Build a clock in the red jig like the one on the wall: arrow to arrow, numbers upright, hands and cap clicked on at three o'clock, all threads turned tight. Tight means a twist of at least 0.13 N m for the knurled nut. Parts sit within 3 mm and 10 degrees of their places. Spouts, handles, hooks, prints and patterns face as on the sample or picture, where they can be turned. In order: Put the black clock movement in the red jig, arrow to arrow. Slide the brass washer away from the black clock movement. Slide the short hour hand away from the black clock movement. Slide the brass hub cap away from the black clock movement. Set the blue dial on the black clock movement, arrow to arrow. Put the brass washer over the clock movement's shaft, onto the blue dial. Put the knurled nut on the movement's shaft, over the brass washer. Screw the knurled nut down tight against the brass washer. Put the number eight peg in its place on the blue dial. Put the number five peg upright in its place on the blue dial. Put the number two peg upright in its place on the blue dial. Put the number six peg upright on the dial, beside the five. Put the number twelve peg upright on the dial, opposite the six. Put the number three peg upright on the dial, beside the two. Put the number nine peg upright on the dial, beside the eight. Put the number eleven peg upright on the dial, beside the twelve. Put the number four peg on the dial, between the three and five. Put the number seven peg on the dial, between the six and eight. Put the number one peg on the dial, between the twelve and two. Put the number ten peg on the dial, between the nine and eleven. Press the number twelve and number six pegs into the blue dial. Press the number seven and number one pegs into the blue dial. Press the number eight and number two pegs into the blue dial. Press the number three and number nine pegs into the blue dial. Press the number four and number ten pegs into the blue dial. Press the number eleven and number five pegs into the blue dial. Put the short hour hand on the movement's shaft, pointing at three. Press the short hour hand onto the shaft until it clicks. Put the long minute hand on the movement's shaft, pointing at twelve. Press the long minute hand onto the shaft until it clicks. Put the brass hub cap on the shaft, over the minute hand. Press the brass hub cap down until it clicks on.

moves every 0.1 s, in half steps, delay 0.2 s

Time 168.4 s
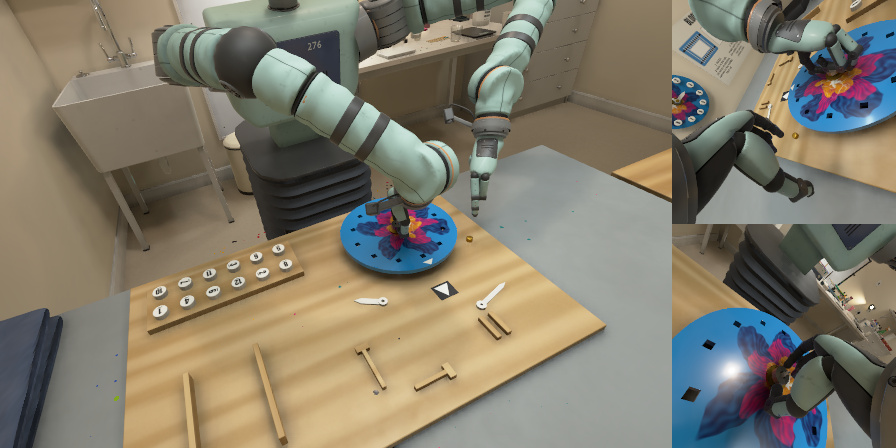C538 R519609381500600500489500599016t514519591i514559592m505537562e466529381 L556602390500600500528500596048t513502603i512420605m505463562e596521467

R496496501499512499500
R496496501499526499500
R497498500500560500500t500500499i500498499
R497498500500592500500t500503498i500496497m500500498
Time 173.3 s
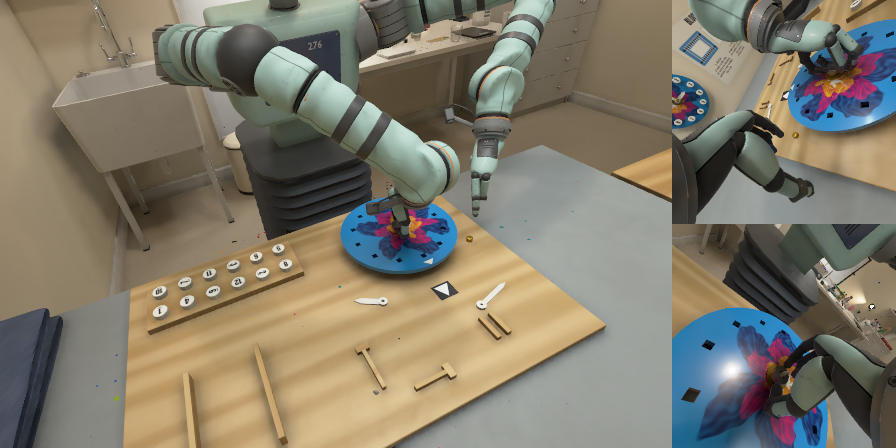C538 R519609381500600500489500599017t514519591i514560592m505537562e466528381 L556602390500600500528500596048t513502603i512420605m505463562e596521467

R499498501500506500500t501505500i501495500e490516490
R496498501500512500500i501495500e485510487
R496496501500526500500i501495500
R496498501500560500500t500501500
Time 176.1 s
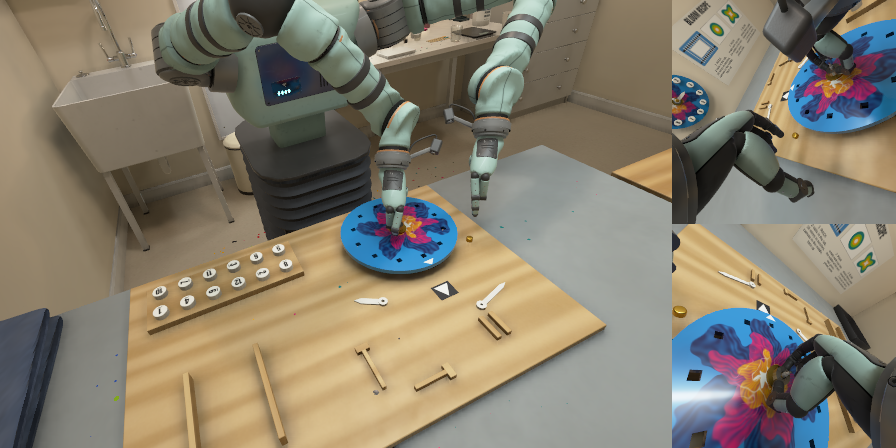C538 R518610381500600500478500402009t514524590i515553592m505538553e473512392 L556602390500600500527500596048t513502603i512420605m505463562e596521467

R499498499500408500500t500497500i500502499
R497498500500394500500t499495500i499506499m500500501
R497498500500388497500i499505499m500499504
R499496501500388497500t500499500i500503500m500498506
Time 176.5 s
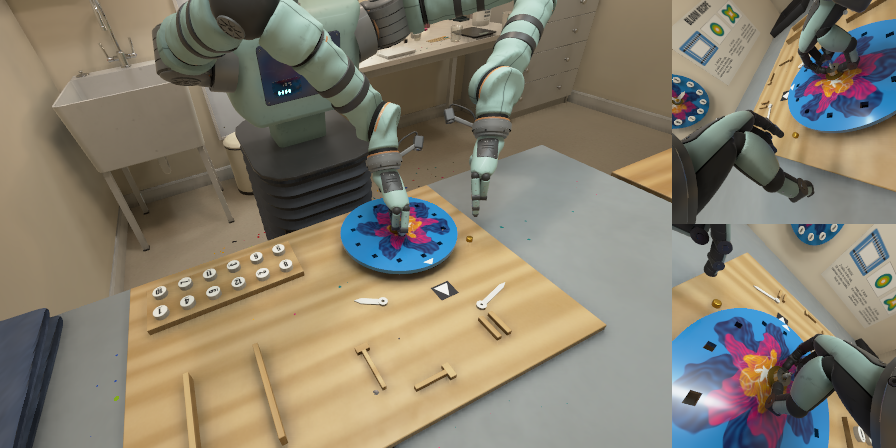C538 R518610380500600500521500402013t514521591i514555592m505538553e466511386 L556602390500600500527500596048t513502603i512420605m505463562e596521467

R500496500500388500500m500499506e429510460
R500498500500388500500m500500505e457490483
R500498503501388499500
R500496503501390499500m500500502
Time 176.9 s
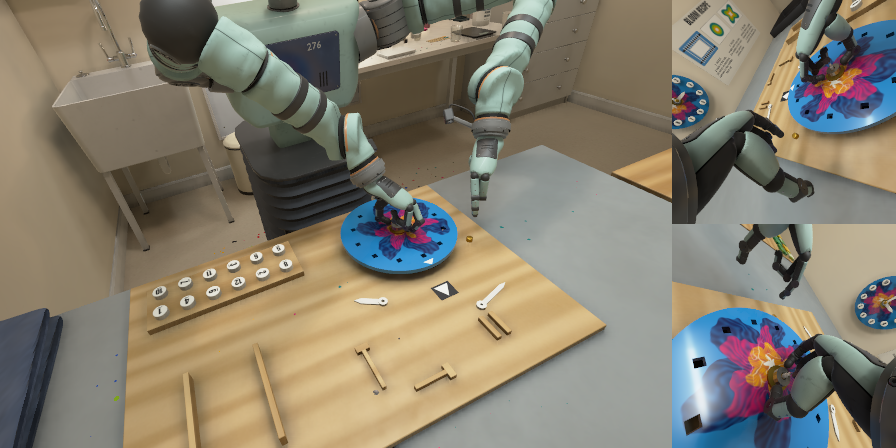C538 R518610380499600499587500450017t513518591i514560591m505536559e449513374 L556602390500600500527500596048t513502603i512420605m505463562e596521467

R501496501501388499500
R500496500500388500500m500500501
R499496501500388500500e544536511
R498496504501390501500e531562498
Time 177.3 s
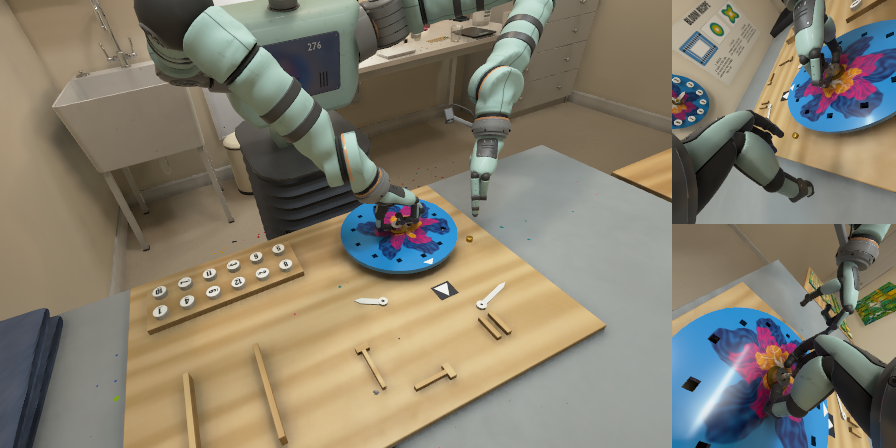C538 R519610381501600500595499532017t514519591i514560591m505536562e451510376 L556602390500600500527500596048t513502603i512420605m505463562e596521467

R496498504500390503500
R493498501499390501500e550572516
R496496504500398500500e547570521
R496496504501438501500
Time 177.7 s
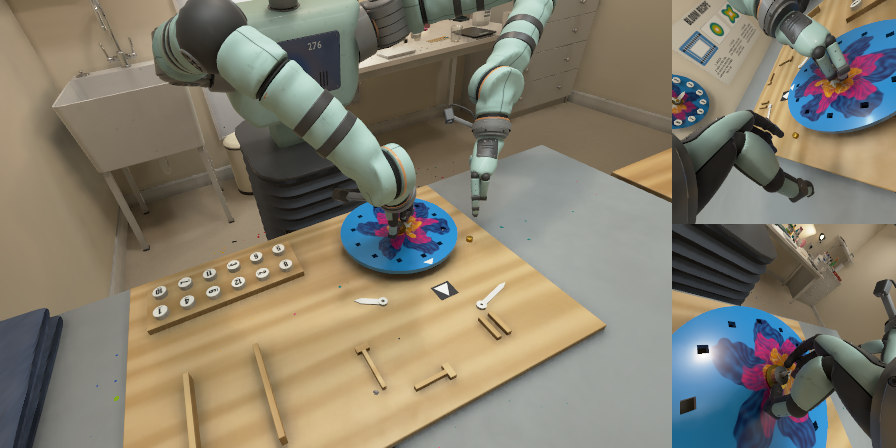C538 R519610381501600500528500596017t514519591i514560591m505536562e462524379 L556602390500600500527500596048t513502603i512420605m505463562e596521467

R496496504500480503500
hold
hold
R497498503t501503500i500497500
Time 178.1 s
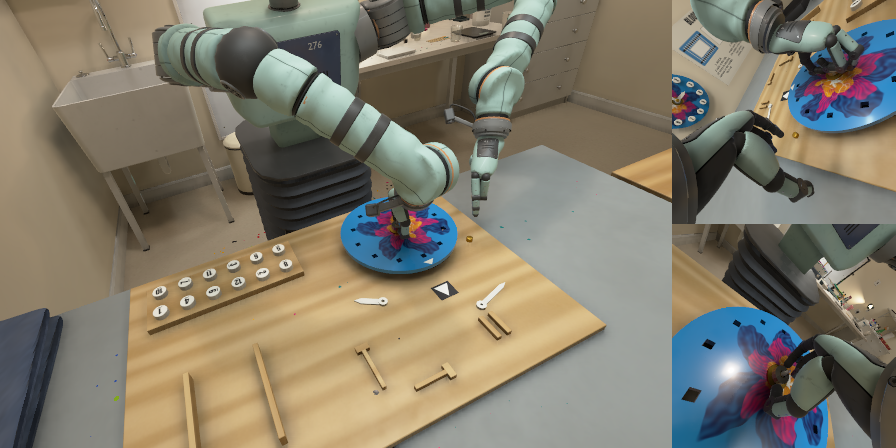C538 R519609381500600500490500599017t514519591i514560591m505536562e466529381 L556602390500600500527500596048t513502603i512420605m505463562e596521467

R499498501500506500500t501505500i500495500
R499498501500514500500i500495500
R497496503499526499500i500495500
R496496501499558499500t500501500
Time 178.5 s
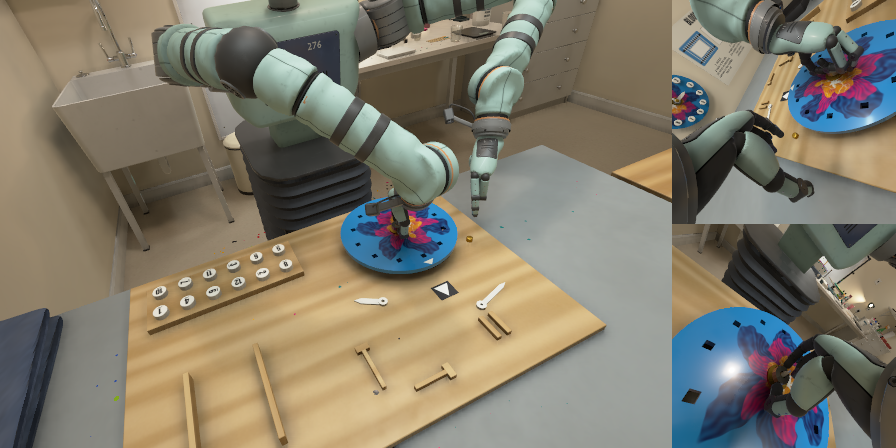C538 R519610381500600500493500600012t514522591i514556592m505536562e465528380 L556602390500600500527500596048t513502603i512420605m505463562e596521467

R497498500501592499500t500500499i501498499
R497496500501608499500t500503498i501496498m500500498
R497496500501612499500t501506497i501494497m500500497
R496496501501612499500
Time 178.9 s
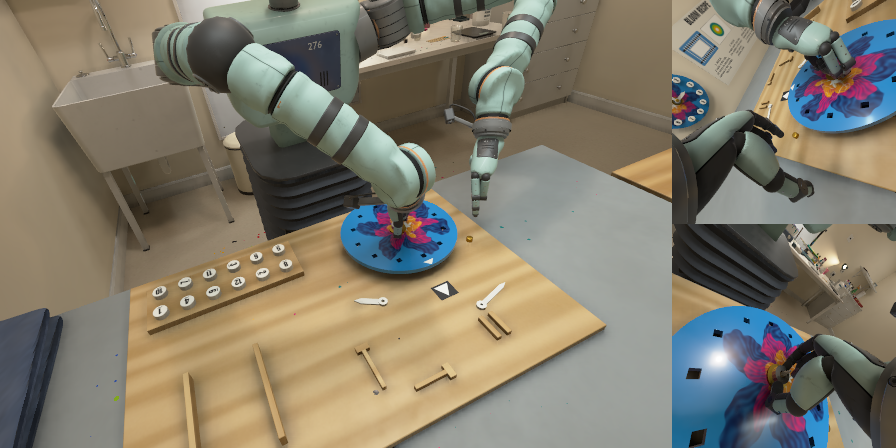C538 R519610381500600499534501594010t514522591i515554592m505536562e457524375 L556602390500600500528500596048t513502603i512420605m505463562e596521467

R496496501500612500500t502508498i501493498m500500497
R497496503500612500500
R497496503499612499500m500500497
R497496503499612499500
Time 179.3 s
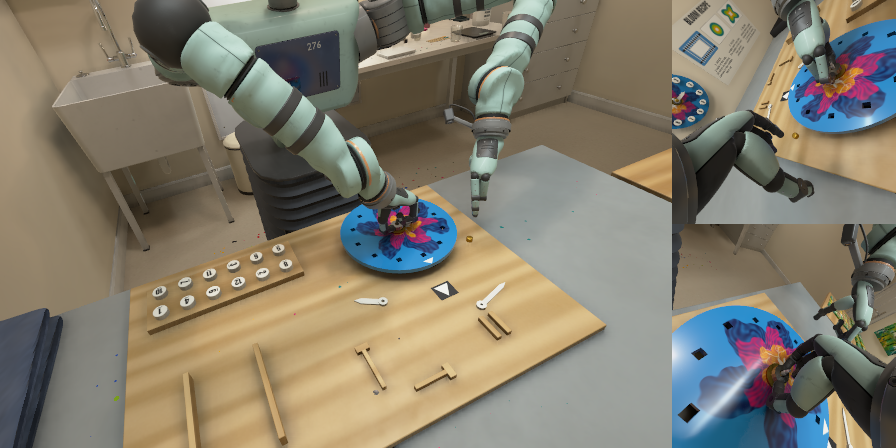C538 R519610380500600500593500537008t514524590i515552591m505537559e448513374 L556602390500600500527500596048t513502603i512420605m505463562e596521467

R498496504500612500500e561476547
R500496503500612500500m500500498e560496540
R500498503497612500500e541522517
R497500503499612501500t503507497i501495497m500500498
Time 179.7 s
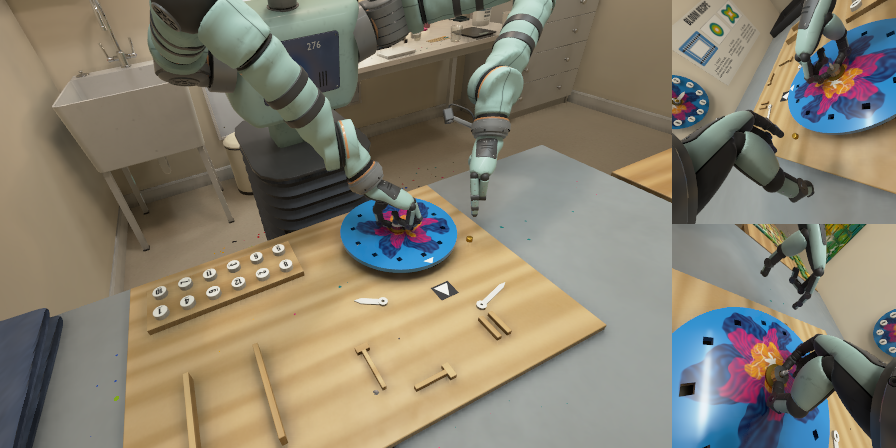C538 R518609380501600501584500446008t513524591i515551591m505537556e458505383 L556602390500600500528500596048t513502603i512420605m505463562e596521467

R497500503500612503500t503506497m500501498e561520541
R501498504499612501500i501495498e550538527
R501498504499604501500
R501498504500566500500
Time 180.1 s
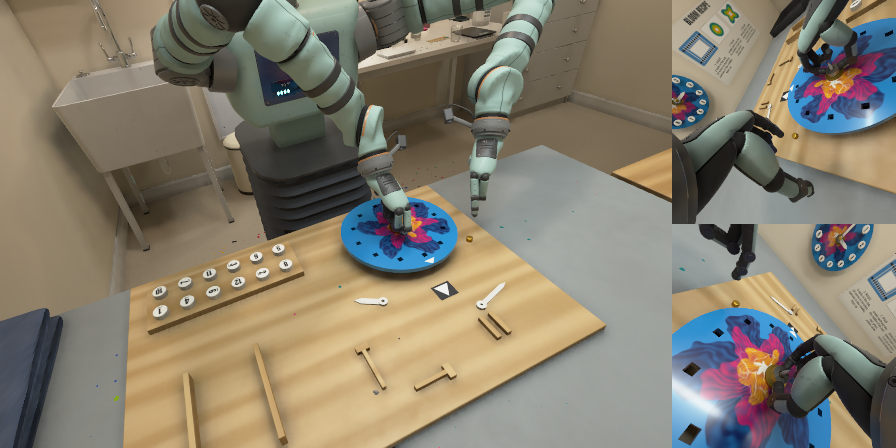C538 R518609380501600500525500403008t513524591i515552591m505537554e466509387 L556602390500600500527500596048t513502603i512420605m505463562e596521467

Rt503507497i501494497m500500499
hold
Rt503507497i501493497
Rt502505498i500495498
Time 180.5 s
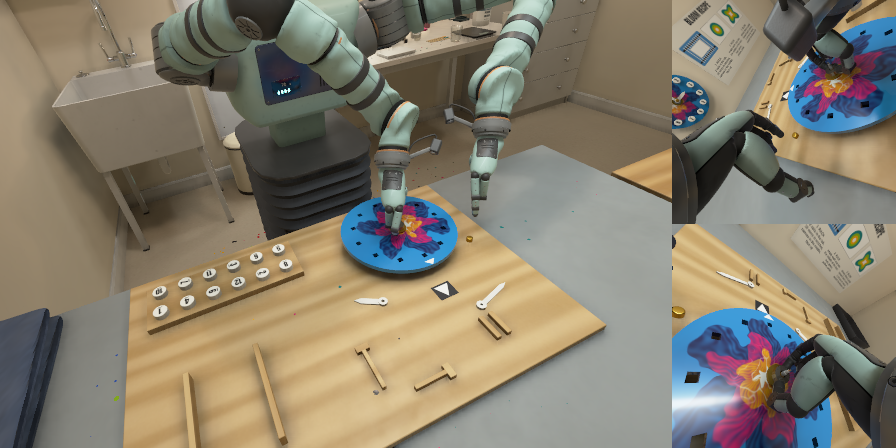C538 R518609381501600500476500403008t513524590i515553592m505538553e472513392 L556602390500600500527500596048t513502603i512420605m505463562e596521466

R501496501501498501500t500502499i500498499
R501496501501494501500t500499500i500501500
R500496500500486500500t500498500i500501500
R500496500500474500500t500497500i500501500
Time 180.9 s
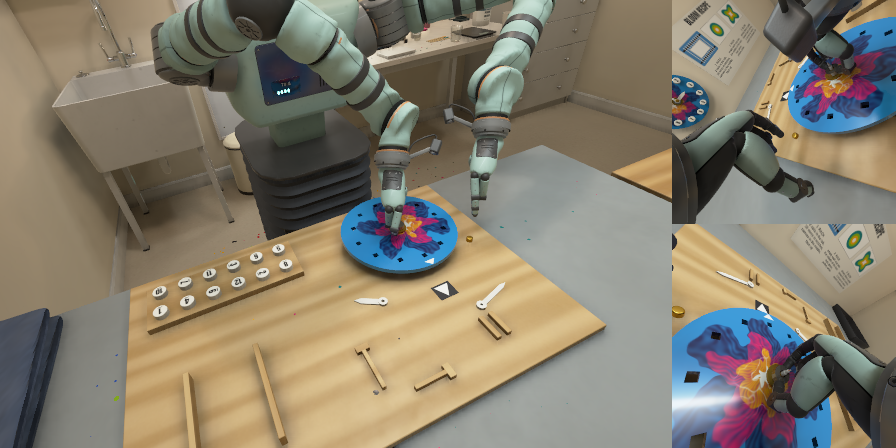C538 R518609381500600500477500403009t513524591i515553592m505538552e472513391 L556602390500600500527500596048t513502603i512420605m505463562e596521467

R501496499500440500500t500497500i500502500e463506461
R500498500500408500500t500496500i500505500m500500502
R497498500501392499500m500500505
R497496500501388499500t501499500m500499507e414510438
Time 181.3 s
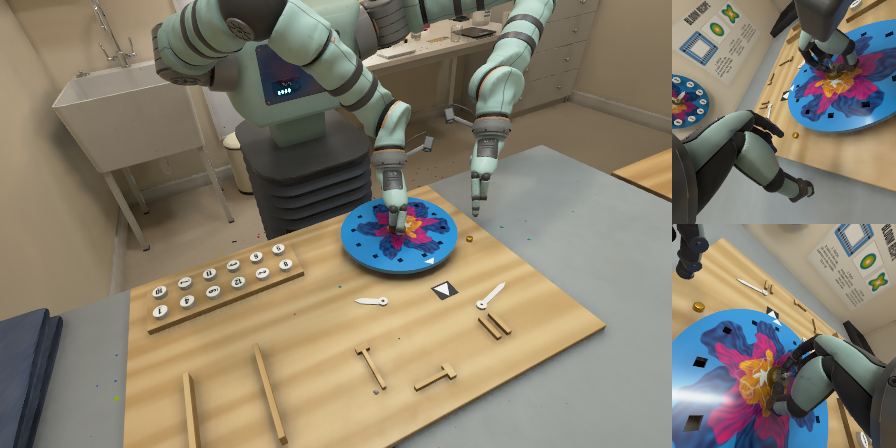C538 R518609380500600500511500401013t513521591i515556592m505538552e465513384 L556602390500600500527500596048t513502603i512420605m505463562e596521467

R499498501501388499500m500499506
R500498503500388500500m500500505e428508461
R500498500499388499500m500500503e458490485
R500498500501386499500
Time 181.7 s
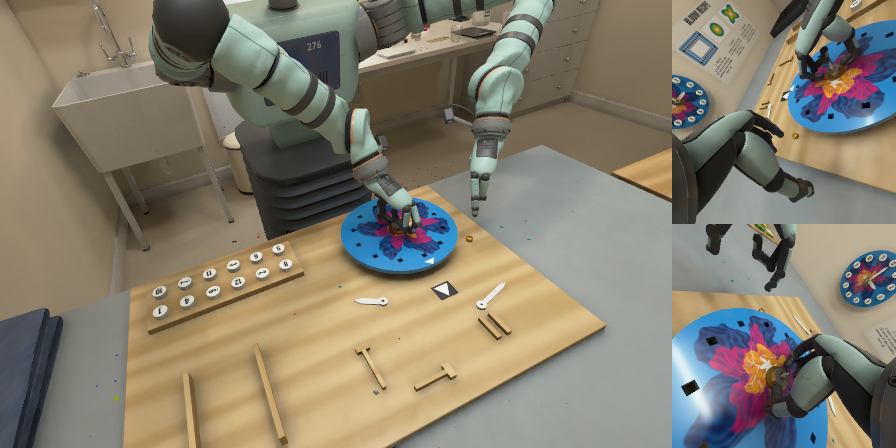C538 R518609380499600500581501441017t514519591i514560592m505536560e448514373 L556602390500600500527500596048t513502603i512420605m505463562e596521467

R500496503501386499500
R500494503501388499500
R499496501500388500500
R500496503500388500500e538542505
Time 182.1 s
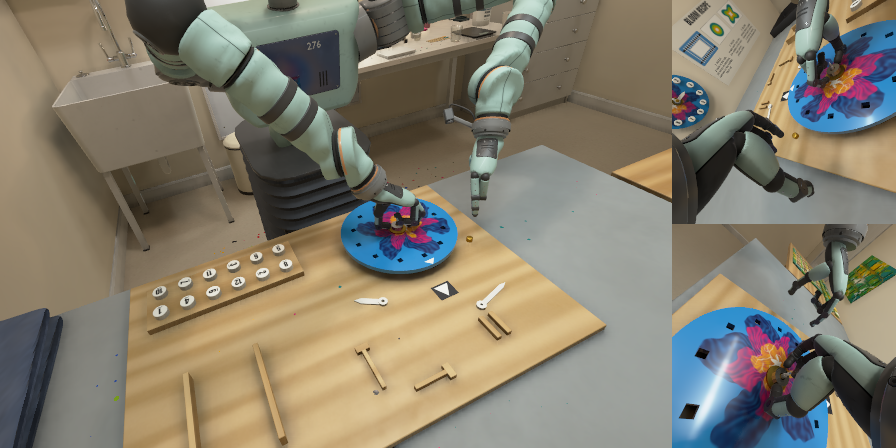C538 R519609381500600499599500512017t514519591i514560592m505537562e448510375 L556602390500600500527500596048t513502603i512420605m505463562e596521467

R498496504501388501500e531566495
R494498500500390503500e537574501
R496498501499390501500
R497498506500398500500e553570524
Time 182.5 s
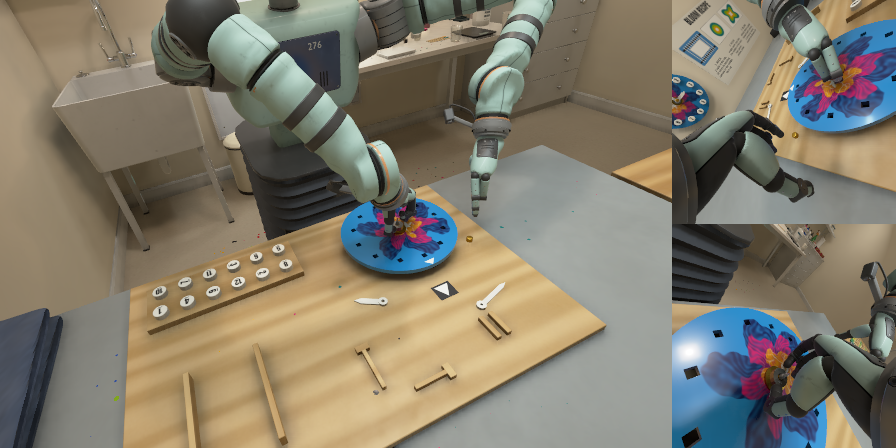C538 R519609381501600500547500588017t514519591i514560592m505537562e459520378 L556602390500600500527500596048t513502603i512420605m505463562e596521467

R498496507500438500500
R497496503500478500500
R496496501500496500500
R496498501
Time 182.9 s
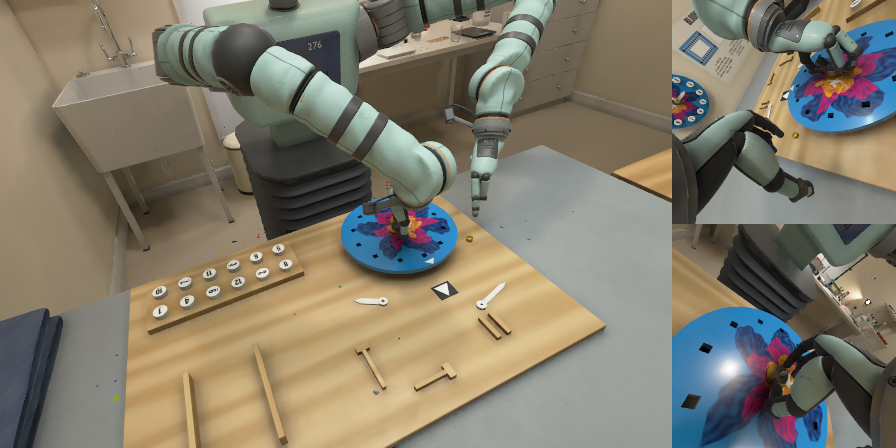C538 R519609381500600500490500600017t514519591i514560592m505537562e466528381 L556602390500600500527500596048t513502603i512420605m505463562e596521467

Rt501503500i500497500
R497498503500502500500t501505500i500494500e496512496
R497496503500506500500e490512490
R496496501500514500500i500495500e485508487
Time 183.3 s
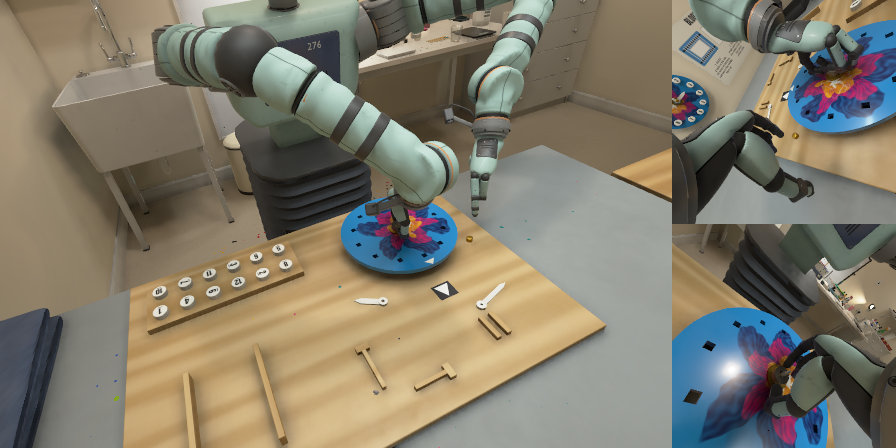C538 R519609381500600500490500599015t514520591i514558592m505537562e466529381 L556602390500600500528500596048t513502603i512420605m505463562e596521467

R496498501500526500500t499500500i500499500
R496498501500560500500t500500499i501497498
R496498501500594500500t500503498i501494497m500500498
R497496500500608500500t501506497i501493496m500500497
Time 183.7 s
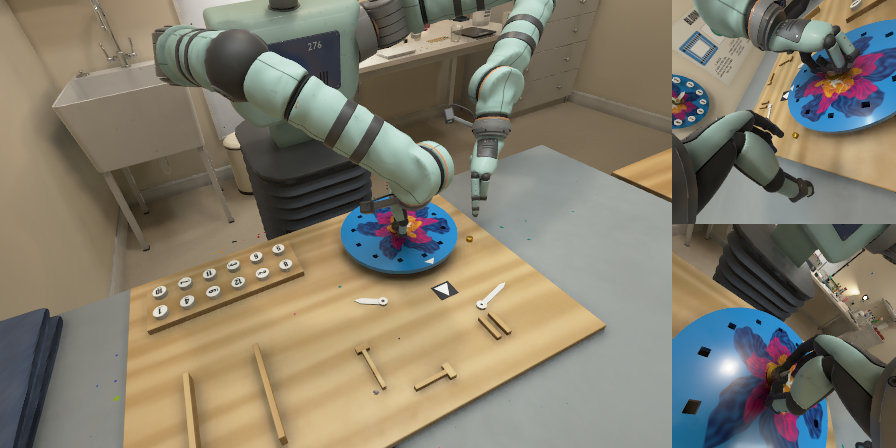C538 R519609381500600500507500600010t514522591i514554592m505536562e459527376 L556602390500600500527500596048t513502603i512420605m505463562e596521467

R497494500501612499500
R497494500500612497500t501508497i501492497m500500497
R499494501499612499500
R499494501500612500500t501507497m500500497
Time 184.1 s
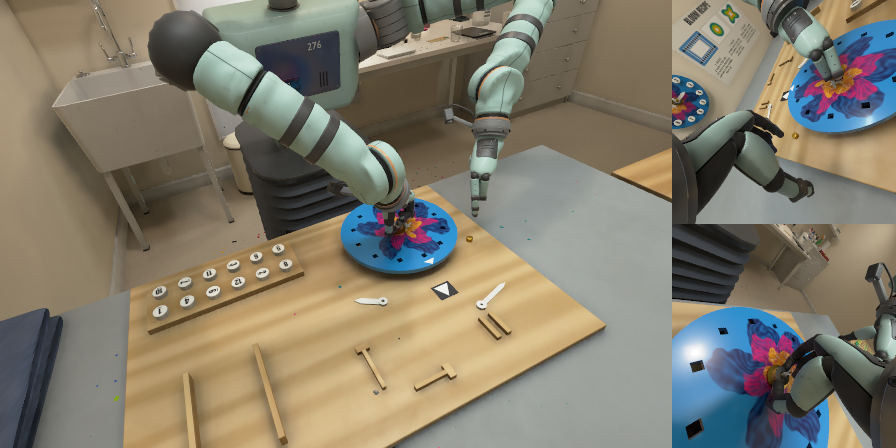C538 R519610381499600500577500564009t514523590i515553591m505537559e447517372 L556602390500600500527500596048t513502603i512420605m505463562e596521467

R499496501501612499500
R497496500500612500500e554458548
R497496500499612501500m500500498e558476547
R499496501497612500500e546504528
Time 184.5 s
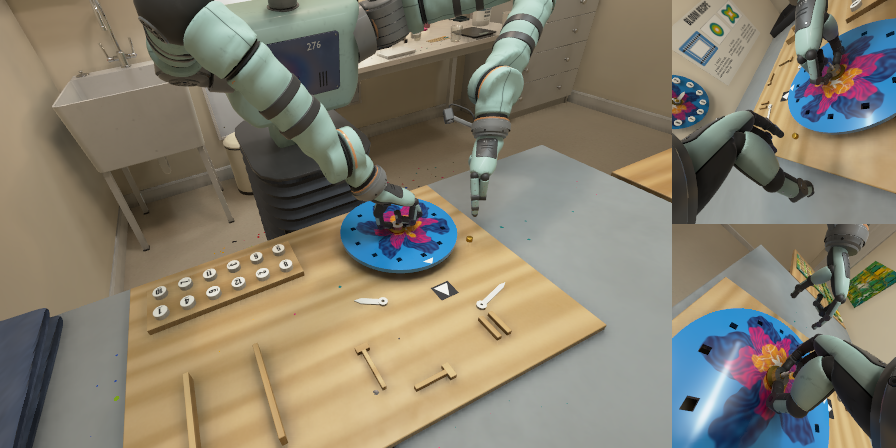C538 R519609381501600501599500484009t514523591i515552592m506537556e454505380 L556602390500600500527500596048t513502603i512420605m505463562e596521467

R496496501497612500500e541524517
R494498503500610503500m500501498
R497498503500610503500e556524536
R498498504499612501500e547540524
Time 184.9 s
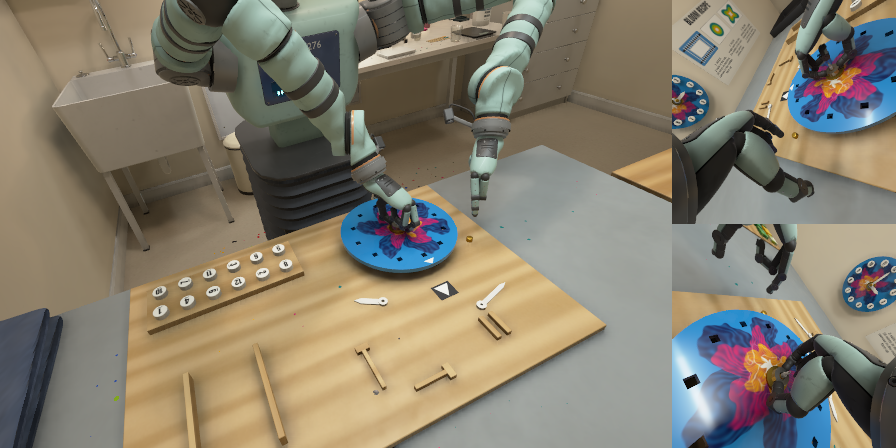C538 R518609380501600500554500416009t514523591i515552592m506537554e464506386 L556602390500600500527500596048t513502603i512420605m505463562e596520467

R498496504499604501500e540538522
R498496504500564500500
R498496504500524500500
hold
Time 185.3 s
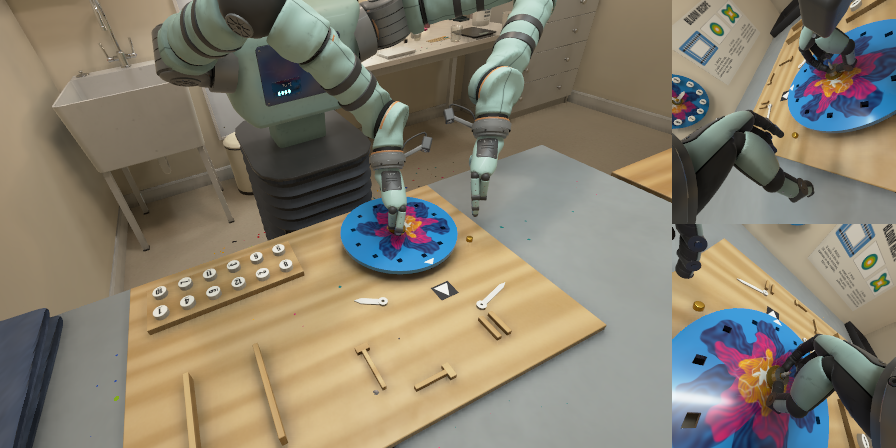C538 R518609381500600500480500402009t514523591i515553592m506538553e472513391 L556602390500600500527500596048t513502603i512420605m505463562e596521467

hold
hold
R499496501
R499498501500498500500t501504498i501496498
R499498501500496500500t500499500i500499500
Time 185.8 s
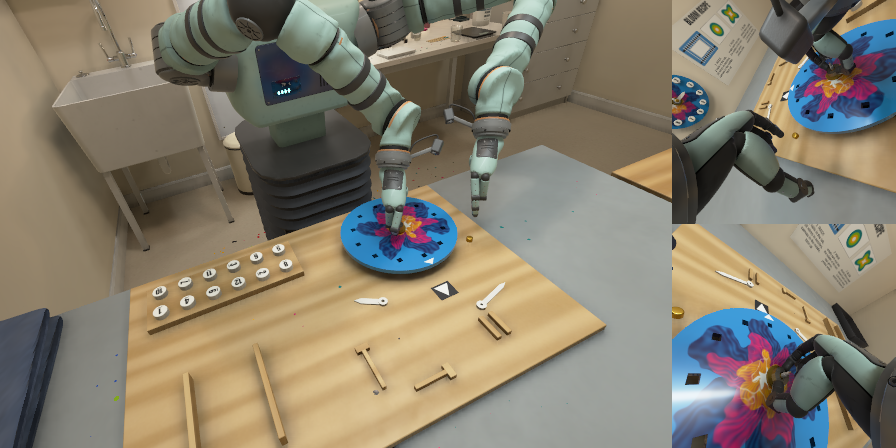C538 R518609381500600500475500403009t514524591i515553592m506538553e472513392 L556602390500600500528500596048t513502603i512420605m505463562e596521467

R499498501500490500500i500501500
R499498501500484500500t500498500i500502500
R497498500500460500500t500497500
R499498499500422500500t500497500i500502499
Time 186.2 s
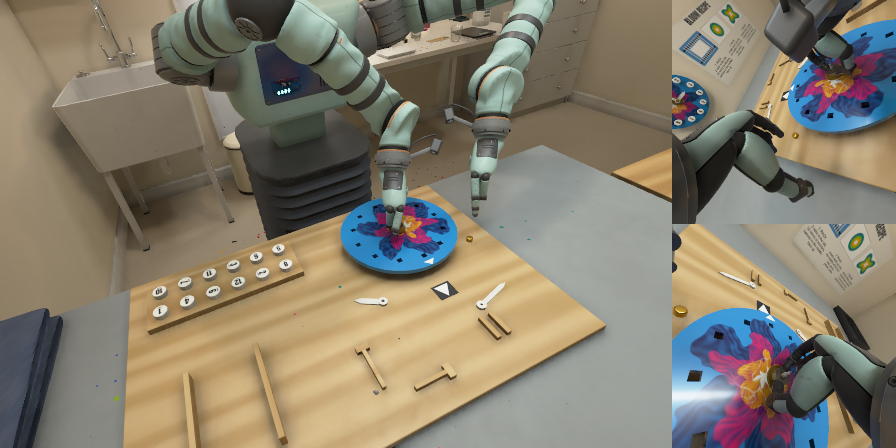C538 R518609381500600500481500402011t514523591i514554592m506538553e472513391 L556602390500600500527500596048t513502603i512420605m505463562e596521467

R499498499500398500500t499496500i499505499m500499503
R497498500501390499500t500499500m500499506
R497498500501388499500m500498506
R500496500501388499500i500501500m500500505e419510452
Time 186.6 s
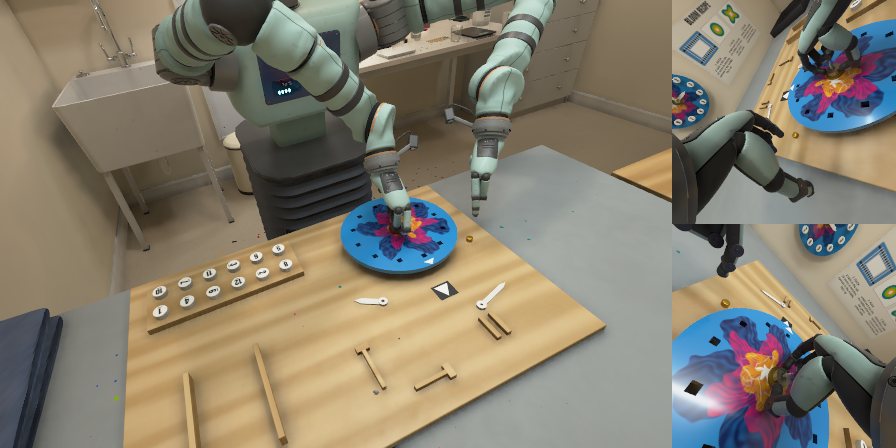C538 R518610381499600500540500408016t514519591i514558591m506537554e458513379 L556602390500600500528500596048t513502603i512420605m505463562e596521466

R500496500501388499500m500500504
R499496501499388499500e471486492
R499496501500388497500
R500496503501388499500
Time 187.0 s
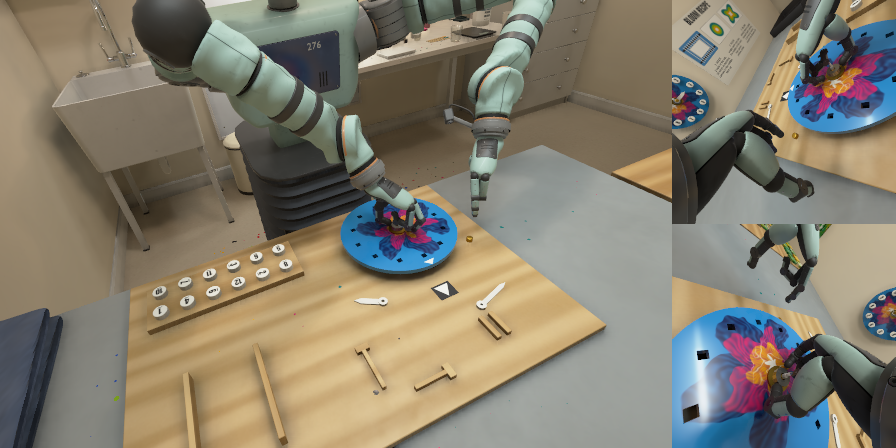C538 R519610380499600500591501459016t514519591i514560591m506536560e447514373 L556602390500600500527500596048t513502603i512420605m505463562e596521467

R501496501500388500500
R500496500501388501500e552524520
R499496501501388501500e533554500
R496498504500390500500e530568497
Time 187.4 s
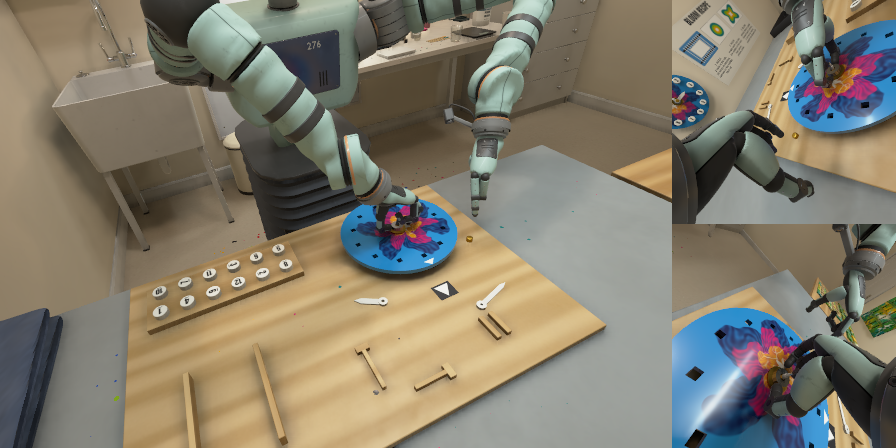C538 R519610381501600499586500552016t514519591i514560591m506536562e455511378 L556602390500600500527500596048t513502603i512420605m505463562e596520467

R494500503500390500500e542574507
R496496501500390503500
R496496504500416503500e547558524
R497494506500462500500
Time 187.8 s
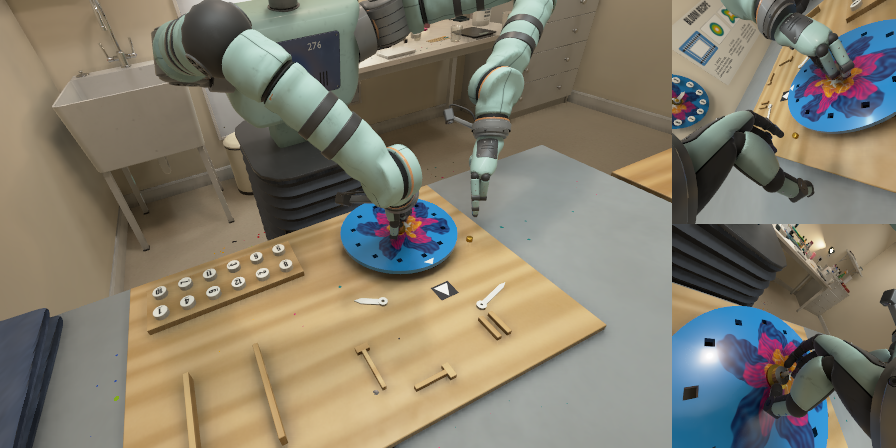C538 R519610381501600500518500598016t514519591i514560591m506536562e464525380 L556602390500600500527500596048t513502603i512420605m505463562e596521467

R497496503500490500500
R496498501
hold
R497498503500502500500t500505500i500495500
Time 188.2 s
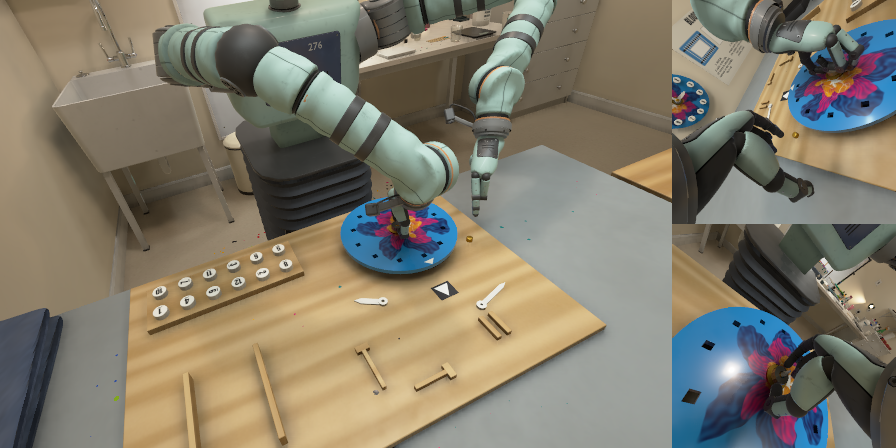C538 R519609381500600500489500599016t514519591i514560591m506536562e466529381 L556602390500600500527500596048t513502603i512420605m505463562e596521467

R497496503500504500500
R497496503500510500500i501495500e488510490
R497496503500518500500t500501500i500496500e479510484
R496498501500542500500t500499499i500499499
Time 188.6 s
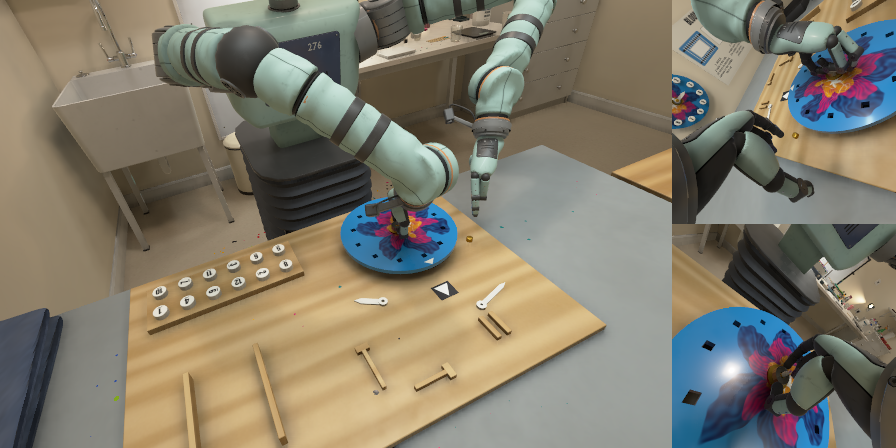C538 R519610381500600500492500600011t514523591i514556592m506536562e465529380 L556602390500600500527500596048t513502603i512420605m505463562e596521467

R497498500499578499500t500502498i500497498m500500498
R497496500499602499500t501504498i501496498m500500497
R496494501500612500500t501505498
R497494500501612499500t501505498m500500497
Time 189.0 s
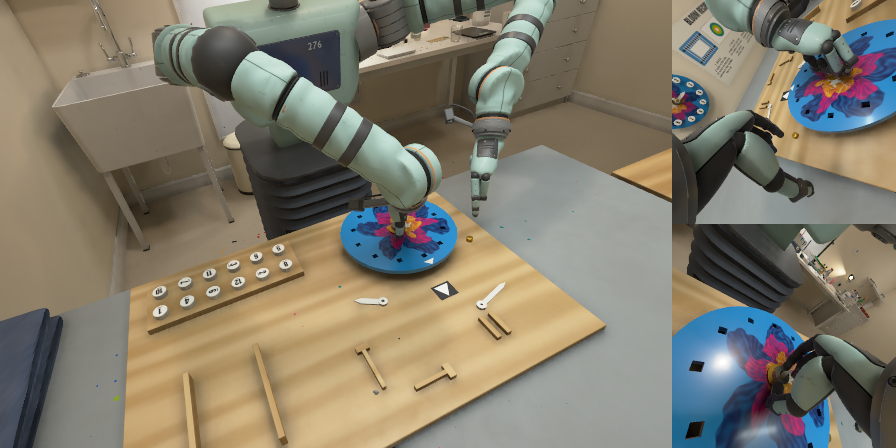C538 R519610381500600499534501594010t514523590i515554591m506536561e454524373 L556602390500600500528500596048t513502603i512420605m505463562e596521467

R497496500501612499500i500496498m500500497
R497496503501612499500t502508498i501493498
R499494501499612499500m500500497
R499496501499612501500e543456539
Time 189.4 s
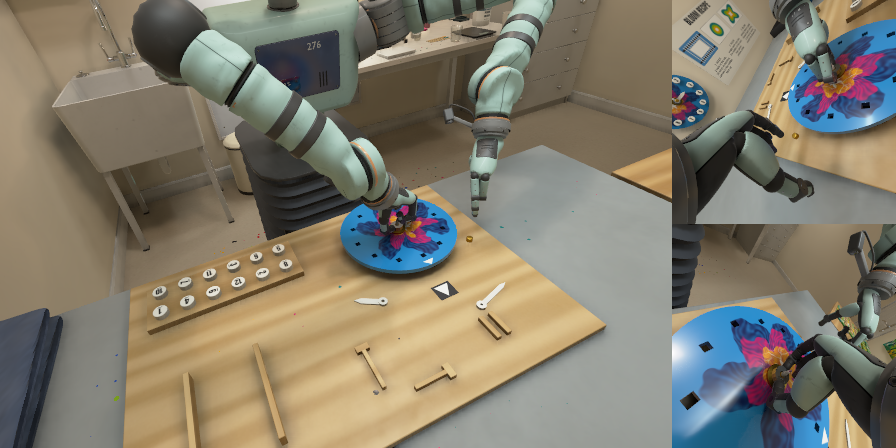C538 R519610381500600501593500537008t514524590i515553591m506536557e447512374 L556602390500600500527500596048t513502603i512420605m505463562e596521467

R496498501499612501500t502508497m500500498e558470547
R497498500499612501500m500501498e555484541
R499496501497612500500e545512524
R497498503499612501500e541526517
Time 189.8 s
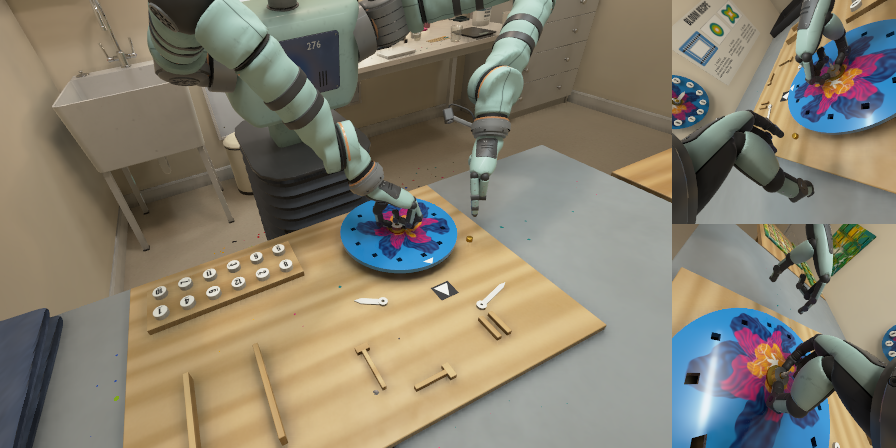C538 R518610380500600501589500455009t514523591i515552591m506536554e457505382 L556602390500600500527500596048t513502603i512420605m505463562e596521467

R494500503500612503500
R497498503499612501500e553532530
R500496506499612501500e546544523
R498498504499586501500
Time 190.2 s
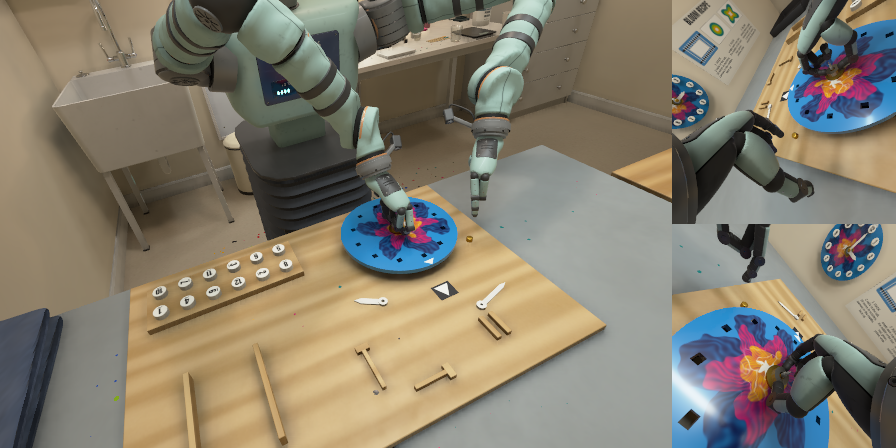C538 R518610380500600501535501406009t514523591i515552591m506537553e465508386 L556602390500600500527500596048t513502603i512420605m505463562e596521466

R498498504500542500500
hold
hold
R499496501500496500500t502506498i501495498
